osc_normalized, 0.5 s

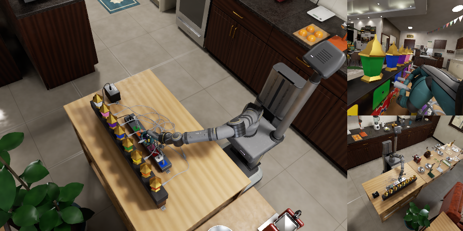R 691 -224 126, 70 -23 -68, 0 -95 32, 3, tips 14 28 90, 15 48 91, 5 38 53. Base. Camera 1064 494 1444, -38 -47 -80, -82 57 5

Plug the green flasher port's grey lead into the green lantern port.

[0.053, 0.001, -0.133, 0.000, 0.000, 0.000, 1.00, 0.000, 0.000, 0.000, -0.001, 0.007, 0.006, 0.000, 0.000, 0.000, 0.000, 0.000, 0.000]
